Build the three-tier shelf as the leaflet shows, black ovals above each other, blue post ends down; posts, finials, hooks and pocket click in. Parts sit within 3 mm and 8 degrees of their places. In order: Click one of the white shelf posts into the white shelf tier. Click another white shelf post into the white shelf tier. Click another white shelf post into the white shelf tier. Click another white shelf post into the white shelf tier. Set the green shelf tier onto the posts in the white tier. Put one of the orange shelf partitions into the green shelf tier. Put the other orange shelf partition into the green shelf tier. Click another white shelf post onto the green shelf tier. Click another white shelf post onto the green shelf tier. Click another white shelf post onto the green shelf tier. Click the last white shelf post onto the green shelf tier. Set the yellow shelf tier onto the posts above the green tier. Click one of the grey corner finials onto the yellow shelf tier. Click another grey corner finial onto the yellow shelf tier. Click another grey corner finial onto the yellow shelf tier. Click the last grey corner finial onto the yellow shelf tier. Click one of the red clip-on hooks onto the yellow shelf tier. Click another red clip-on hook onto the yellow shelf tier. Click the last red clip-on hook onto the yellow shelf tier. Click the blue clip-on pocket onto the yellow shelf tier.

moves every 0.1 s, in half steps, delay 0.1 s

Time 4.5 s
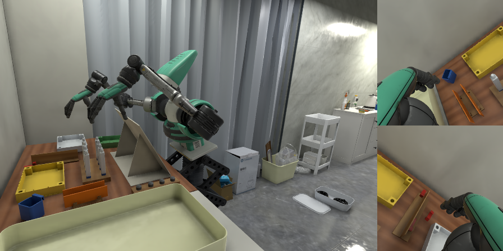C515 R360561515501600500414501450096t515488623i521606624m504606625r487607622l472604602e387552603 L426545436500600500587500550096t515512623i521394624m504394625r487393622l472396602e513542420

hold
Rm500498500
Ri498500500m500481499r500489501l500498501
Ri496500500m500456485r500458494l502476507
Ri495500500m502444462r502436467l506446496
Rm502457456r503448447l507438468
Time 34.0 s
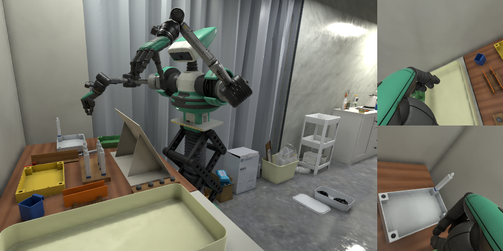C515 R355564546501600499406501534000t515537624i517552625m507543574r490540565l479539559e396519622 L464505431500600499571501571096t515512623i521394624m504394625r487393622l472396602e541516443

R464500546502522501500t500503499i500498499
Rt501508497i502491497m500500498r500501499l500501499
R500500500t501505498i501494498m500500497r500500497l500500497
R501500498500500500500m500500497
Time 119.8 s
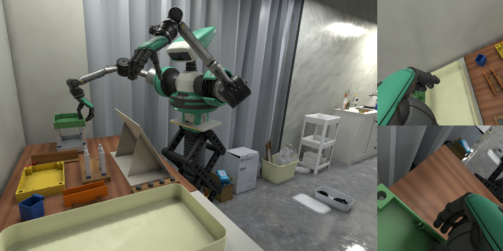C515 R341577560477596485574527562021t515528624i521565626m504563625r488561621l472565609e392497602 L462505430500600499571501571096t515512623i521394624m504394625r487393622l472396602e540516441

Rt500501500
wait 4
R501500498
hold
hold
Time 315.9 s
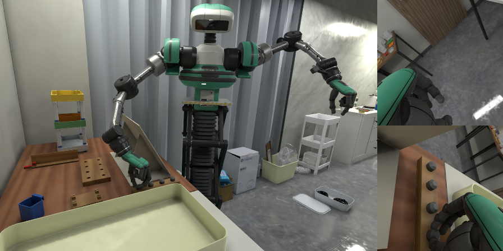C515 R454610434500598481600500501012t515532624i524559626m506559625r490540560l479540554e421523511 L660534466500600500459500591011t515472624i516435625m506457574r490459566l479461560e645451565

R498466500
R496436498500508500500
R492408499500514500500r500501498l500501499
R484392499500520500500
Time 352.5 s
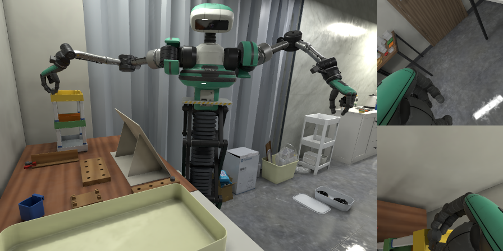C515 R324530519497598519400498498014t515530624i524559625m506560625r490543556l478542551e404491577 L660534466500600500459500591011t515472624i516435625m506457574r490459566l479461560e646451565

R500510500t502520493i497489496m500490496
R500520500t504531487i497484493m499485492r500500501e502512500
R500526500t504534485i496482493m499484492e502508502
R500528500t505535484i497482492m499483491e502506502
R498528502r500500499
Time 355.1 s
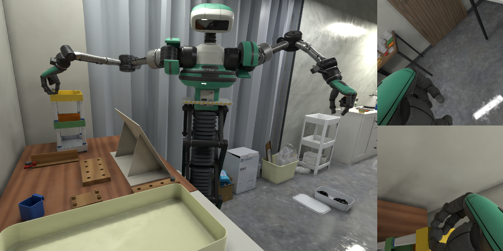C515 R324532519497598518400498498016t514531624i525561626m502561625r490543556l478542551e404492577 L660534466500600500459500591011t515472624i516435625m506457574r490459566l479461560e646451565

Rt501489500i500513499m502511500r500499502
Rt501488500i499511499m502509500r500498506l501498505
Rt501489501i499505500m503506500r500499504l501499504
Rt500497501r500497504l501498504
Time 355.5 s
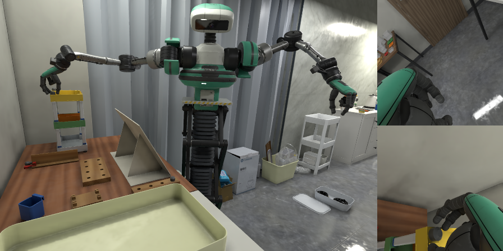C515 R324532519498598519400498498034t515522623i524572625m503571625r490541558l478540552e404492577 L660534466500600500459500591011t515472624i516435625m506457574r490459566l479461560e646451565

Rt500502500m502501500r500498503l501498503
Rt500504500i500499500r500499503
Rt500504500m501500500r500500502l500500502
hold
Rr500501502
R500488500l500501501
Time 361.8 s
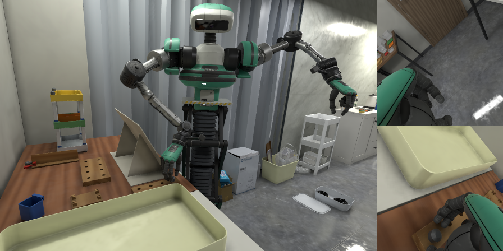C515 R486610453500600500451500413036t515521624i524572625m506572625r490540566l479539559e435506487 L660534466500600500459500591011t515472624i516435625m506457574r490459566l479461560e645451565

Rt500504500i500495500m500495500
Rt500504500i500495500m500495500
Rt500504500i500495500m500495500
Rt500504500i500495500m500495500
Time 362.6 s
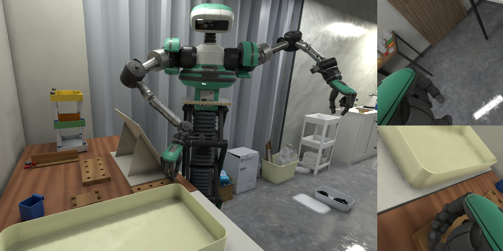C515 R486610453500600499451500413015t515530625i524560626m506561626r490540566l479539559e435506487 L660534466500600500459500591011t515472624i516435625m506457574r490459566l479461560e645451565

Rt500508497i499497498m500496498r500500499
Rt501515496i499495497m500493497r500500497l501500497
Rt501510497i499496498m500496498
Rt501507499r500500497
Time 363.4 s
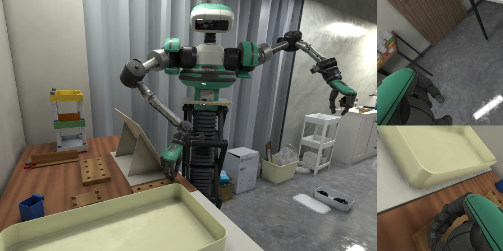C515 R486610453500600499451500413012t515532624i524558625m506561625r490540561l479539556e435506487 L660534466500600500459500591011t515472624i516435625m506457574r490459566l479461560e645451565

hold
R500488500r499501500
R500466500500502500500r499500501l500500501
R498436498500504500500i500497500m500496499
R498410496500510500500t500504499i500497500m500497500
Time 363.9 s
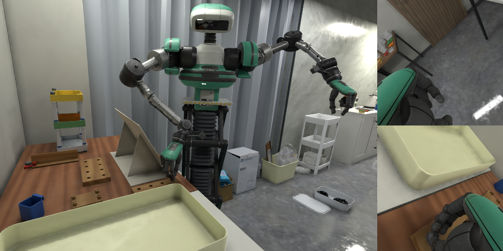C515 R486607454500600500450500413006t516536624i523556624m506558624r490541560l479540555e434504487 L660534466500600500459500591011t515472624i516435625m506457574r490459566l479461560e645451565

R496394496500514500500t500504499m500497500r500501499l500500499
R496386496502516500500t499500501i501499500m500498501r500499505l500499504
R491384493502516500500t499499502i501498501m500497501
R487382489500518500500t499500502m500497501
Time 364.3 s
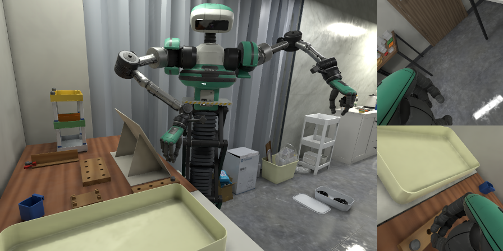C515 R485590453500600499445499417000t516540623i523554624m506555624r490541561l478540555e428494488 L660534466500600500459500591011t515472624i516435625m506457574r490459566l479461560e645451565

R489416493500512500500t499503501i500497501m500496501
R494462496t500503500i499499500m500499500
Rt501509497i498494498m500496498r500501499l501500499
Rt501512496i498493497m499494497r500500497l501500497
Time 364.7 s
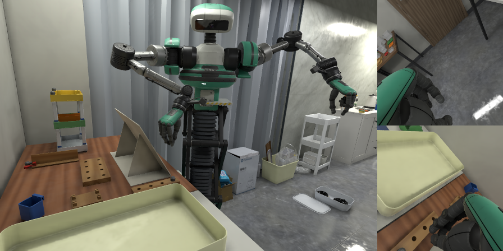C515 R483571451500600499437500422000t515540625i524552626m506552626r490540566l478539559e424487491 L660534466500600500459500591011t515472624i516435625m506457574r490459566l479461560e645451565

Rt501513495i499495497m499493497
Rt501505499i500500499m500498500r500500497
Rt501504499i500501500r500500497l500500498
Rt501503499i501502500m500499500r500501498l500501498
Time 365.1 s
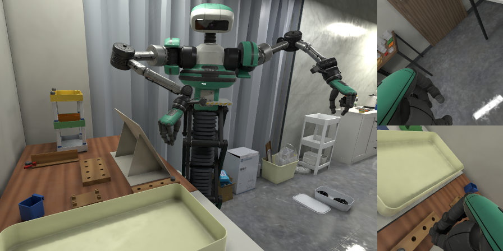C515 R483571451500600500437500422000t514540625i523548625m506550625r490540562l479539556e424487490 L660534466500600500459500591011t515472624i516435625m506457574r490459566l479461560e645451565

Rm500499499r500501499l500501500
Rr500501501l500500501
Rr500500502l500500502
R502508502t500503499i501503501m500501500
R508532505t500495500i502511502m500508501r500500502l501500502
R515558509500496500500t500485500i502519502m501516501r500500502l501499502
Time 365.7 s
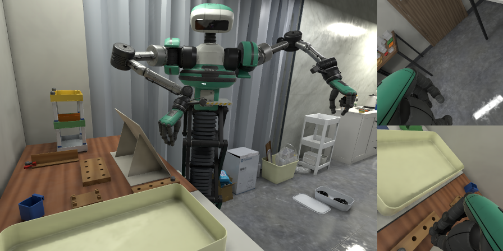C515 R483572451500600500437500422000t514540625i524549625m506551625r490540563l478540557e424487490 L660534466500600500459500591011t515472624i516435625m506457574r490459566l479461560e645451565

R517582511500492500500t500481500i501519500m500519500r500500502l501499502
R515596511500488500500t501485500i500516499m500515500r500500502
R511600507500486500500i499510499l500500501
R502592504500482500500i499505499
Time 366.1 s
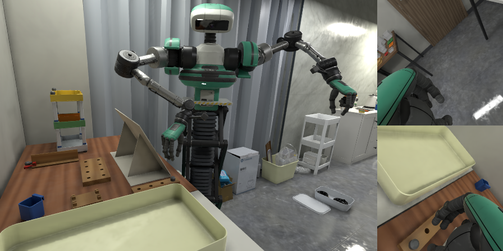C515 R486589454500600500442500419032t515523625i525569626m507571625r490540565l479539559e429495488 L660534466500600500459500591011t515472624i516435625m506457574r490459566l479461560e645451565

R494574500500482500500
R492550499500486500500
R494524496
hold
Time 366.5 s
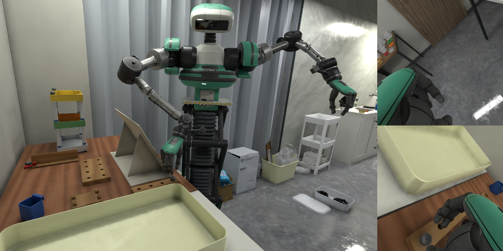C515 R486603454500600501451500413036t515521625i524572625m507572626r490540566l479539560e432502488 L660534466500600500459500591011t515472624i516435625m506457574r490459566l479461560e645451565

R500500500
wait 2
R500512500
R500530500
R498540502
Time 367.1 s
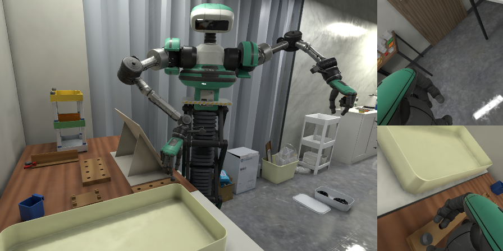C515 R486604453500600500451500413036t515521625i524572625m507572626r490540566l479539560e433502488 L660534466500600500459500591011t515472624i516435625m506457574r490459566l479461560e645451565

R498540502
R498526500498500498500
hold
hold
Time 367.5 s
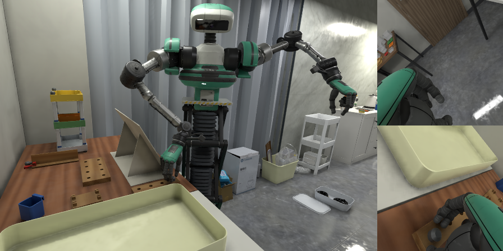C515 R486611454500600500451500413036t515521625i524572625m507572626r490540566l479539560e435507488 L660534466500600500459500591011t515472624i516435625m506457574r490459566l479461560e645451565

Rt500503500i500499501m500498500
Rt500507500i500496501m500494500
Ri500495500
Rt500505500i500493500m500494500
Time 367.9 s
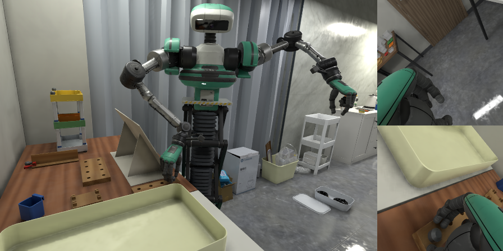C515 R485611454501600500451500413034t515522625i524572626m507571626r490540566l479539560e435507488 L660534466500600500459500591011t515472624i516435625m506457574r490459566l479461560e645451565

Rt500505500i500493500m500494500
Rt500504500i500494500m500494500
Rt500504500i500493500m500494500
Rt499500500i500493500m500499500
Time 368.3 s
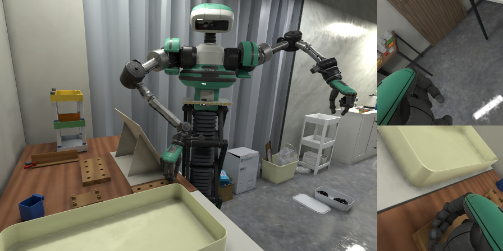C515 R485611454501600500451500413018t515530625i524563626m507563626r490540566l479539560e435507488 L660534466500600500459500591011t515472624i516435625m506457574r490459566l479461560e645451565

Rt500504499i499497499m500498499
Rt501511497i499496498m499495498r500500498l500500499
Rt502515495i499496497m499493497r500500497l501500497
Ri499495498
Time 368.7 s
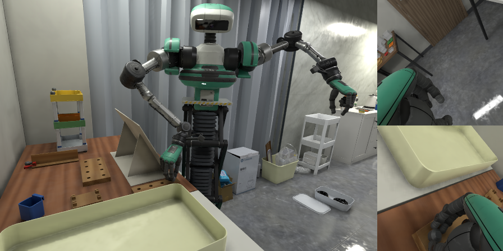C515 R485611454501600500451500413016t515530625i524560626m507561626r490540566l479539559e435507488 L660534466500600500459500591011t515472624i516435625m506457574r490459566l479461560e645451565

Rt501513496i499493498m500493497r500500497
Rr500500497l501500497
Rt500512497
Ri498493498r500500497
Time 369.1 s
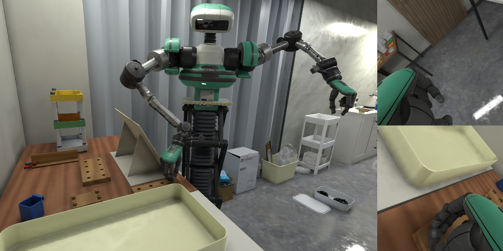C515 R485611454501600500451500413014t516531624i524561626m506561626r490540562l479539556e435507488 L660534466500600500459500591011t515472624i516435625m506457574r490459566l479461560e645451565

R500492500r500500497l500500498
R500470500
R500442500500502500500
R498416498500508500500r500501498l500501499
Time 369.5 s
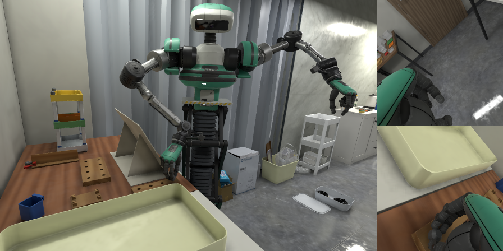C515 R485609454501600500451500413014t515531624i524560626m506561626r490540559l479539553e434506488 L660534466500600500459500591011t515472624i516435625m506457574r490459566l479461560e645451565

R494400498500512500500t501515496i499492498l500501499
R490390499500514500500t501517495i499492497m500492497
R488386497502514500500t501518494i498491496m499491496r499501499l500501499e467440511
R482384495502516500500e471438512
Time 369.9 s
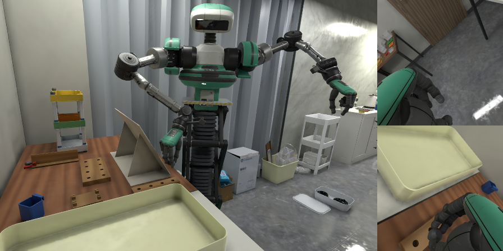C515 R484590453501600499445500417014t515531624i524560626m506561626r491541557l479540552e428496489 L660534466500600500459500591011t515472624i516435625m506457574r490459566l479461560e645451565

R476386496502516500500i498491497r499501499l500501499e469440518
R470388496500518500500r500502499l500501499e466450527
R460390497500518502500
R450394498502518502500
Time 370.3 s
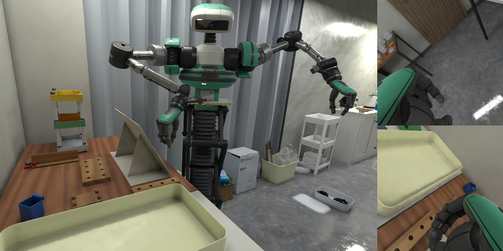C515 R480567452501600499436500423014t515532624i524561625m505561625r490542556l478541551e420484493 L660534466500600500459500591011t515472624i516435625m506457574r490459566l479461560e645451565

R440400498502518500500
R430408501502520500500
R420416508500520500500
R413426513500520500500
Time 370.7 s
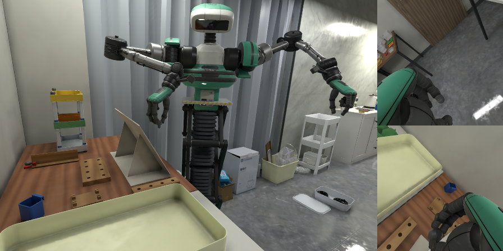C515 R468547452501600499427500432014t515532624i524560625m505560625r490543556l478542551e411477504 L660534466500600500459500591011t515472624i516435625m506457574r490459566l479461560e645451565

R405436519500522500500
R400448526502522502500
R398456532502522502500
R397464538502522500500
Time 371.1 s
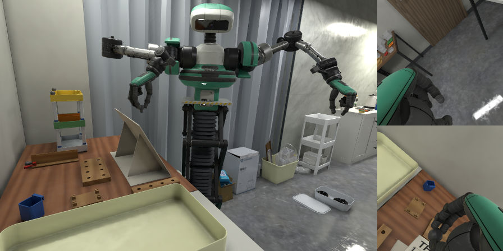C515 R450534456501600499418500443014t515532624i524560625m505560625r490543556l478542551e402476521 L660534466500600500459500591011t515472624i516435625m506457574r490459566l479461560e645451565

R397472542500524500500
R397478548500524502500
R398482554500524502500
R400486558500526500500e503534594
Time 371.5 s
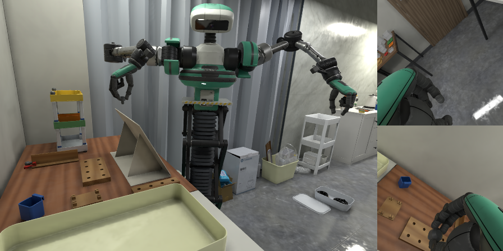C515 R429527464501600499410500457014t515532624i524560625m505560625r490543556l478542551e397481541 L660534466500600500459500591011t515472624i516435625m506457574r490459566l479461560e645451565

R402490561500526500500e511540589
R404492563502526502500
R407492567502526502500
R409496571500528500500
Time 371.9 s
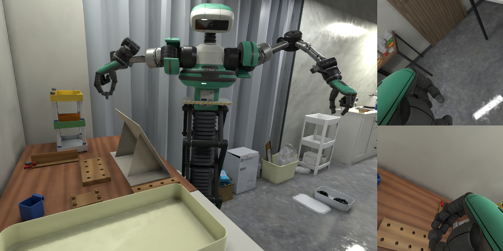C515 R409525476501600499403500474014t515532624i524560625m505560625r490543556l478542551e399489560 L660534466500600500459500591011t515472624i516435625m506457574r490459566l479461560e646451565

R409496573500528500500e524492580
R411496575500528502500e525478572
R414496579502530502500e527476566
R418496580500530502500e531488562
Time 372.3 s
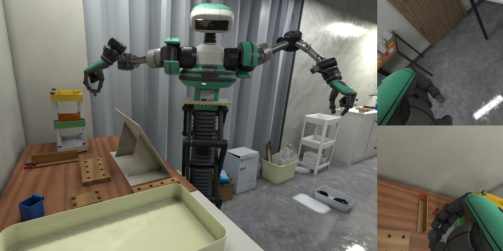C515 R390524490501600500400501493014t515532624i524560625m505561625r490543556l478542551e404489576 L660534466500600500459500591011t515472624i516435625m506457574r490459566l479461560e645451565

R418498582500530500500e530492554
R420502584500530500500e529504546
R422500586502532500500e527510540
R424496586500532502500e524502532
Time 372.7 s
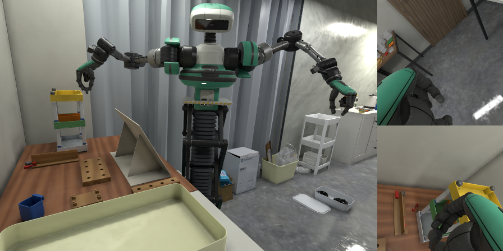C515 R374524507501600499401501514014t515532624i524560625m505561625r490543556l478542551e410488588 L660535466500600500459500591011t515472624i516435625m506457574r490459566l479461560e646451565

R426500588500534502500e522500528
R431502591502534502500e520502525
R438500585500530500500e518500521
R451506570500526500500t500517495i498490497e513500515
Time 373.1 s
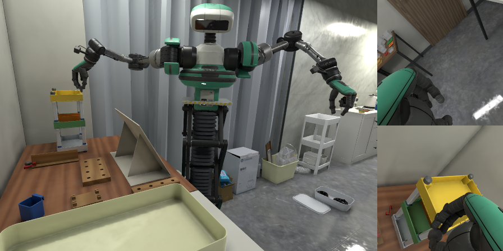C515 R358524524500600499407500537014t515532624i524560625m505561625r490543556l478542551e414489594 L660534466500600500459500591011t515472624i516435625m506457574r490459566l479461560e645451565

R468508549500518502500
R484504523502510502500
hold
hold
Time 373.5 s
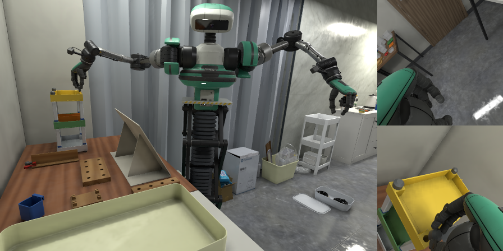C515 R351525535500600499413500548014t514531624i523560626m505560625r490543556l478542551e416488596 L660534466500600500459500591011t515472624i516435625m506457574r490459566l479461560e645451565

hold
R502508498502500502500
R502514496
R500518496
